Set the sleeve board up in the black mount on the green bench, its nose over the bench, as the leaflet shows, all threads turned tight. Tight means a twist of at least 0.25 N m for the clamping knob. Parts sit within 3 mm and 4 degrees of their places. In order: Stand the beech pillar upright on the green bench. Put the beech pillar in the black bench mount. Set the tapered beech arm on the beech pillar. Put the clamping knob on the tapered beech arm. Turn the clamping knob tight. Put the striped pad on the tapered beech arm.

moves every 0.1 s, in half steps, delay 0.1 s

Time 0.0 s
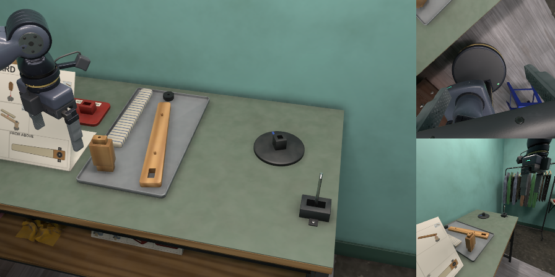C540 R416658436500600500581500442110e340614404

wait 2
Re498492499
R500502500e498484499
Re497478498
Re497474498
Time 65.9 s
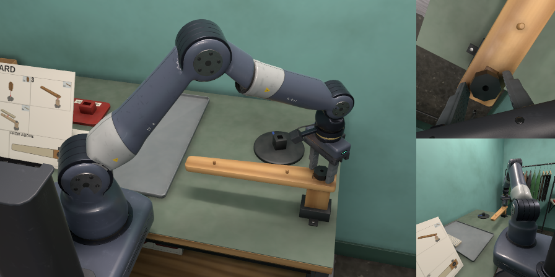C540 R563717470500600500446500584051e491617454

R500500500500452500500
R497500500500414500500
R497498500502398499500
R499498498500394497500
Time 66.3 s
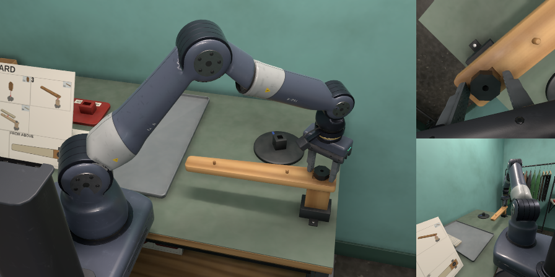C540 R563718470500600501411500545051e491617454

R499498498499396498500
R497498500500394500500
R498498501500394500500
R499500498499394498500
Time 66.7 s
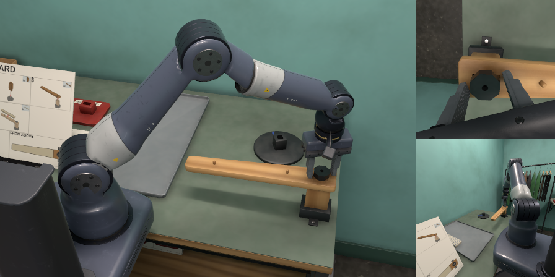C540 R563717470500600501405500468051e491617454

R499500498499396498500
R499498498500394500500
R500498500500394500500
R498498501500394500500
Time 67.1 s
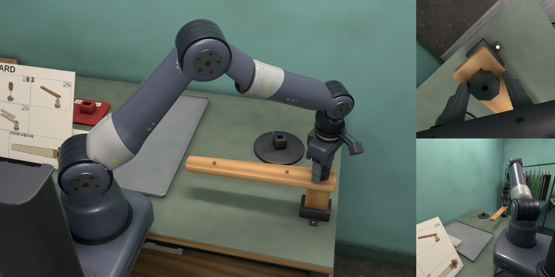C540 R563717470500600501455501411051e491617454

R498498501499394498500
R497498500499394498500
R497498500500396500500
R499498498500394500500
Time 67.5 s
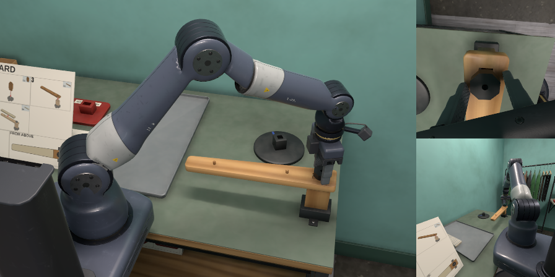C540 R563717470500600501531501405051e491617454

R500500500499394498500
R498498501499396498500
R497498500500394500500
R499498498500394500500
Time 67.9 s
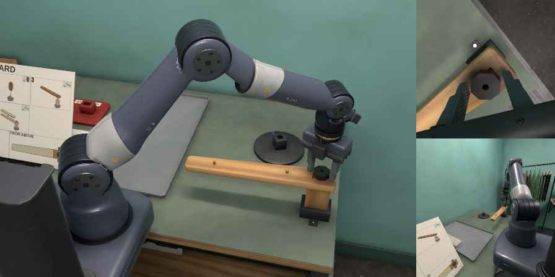C540 R563717470500600501590500456051e491617454

R499500498499396498500
R498498501499396498500
R498498501499394498500
R497498500500394500500
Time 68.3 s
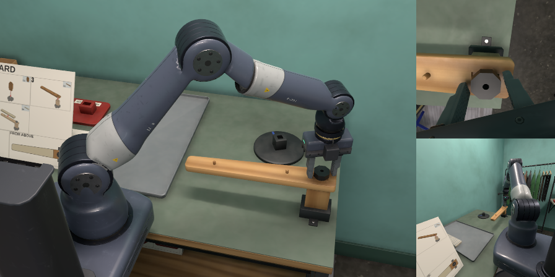C540 R563717470500600500595500531051e491617454

R497498500500394500500
R500498500499396498500
R500498500499394498500
R497498500500402500500
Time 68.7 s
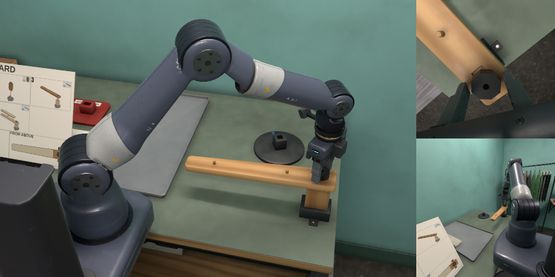C540 R563717470500600500545500589051e491617454

R497500500500440500500
hold
hold
R500498500500500500460
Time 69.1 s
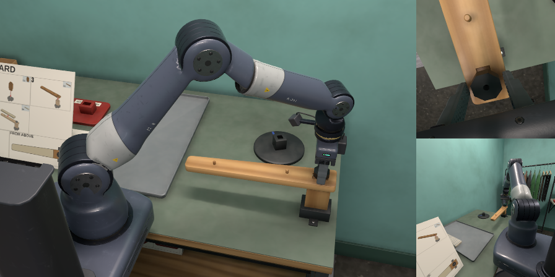C540 R563717470500600500520500598051e491617454

R499498498500500500460
R497498500500500500460
R497498500500500500460
R497498500500502500500
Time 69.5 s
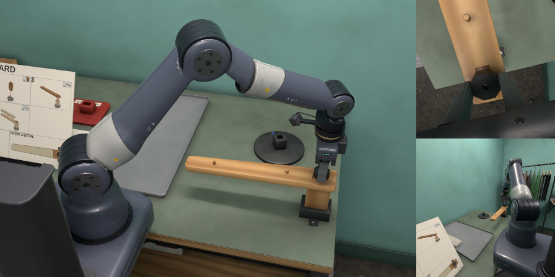C540 R563717470500600500520500598038e491617454

R497498500500528500500
R497498500500570500500
R497498500500596500500
R497498500500606500500
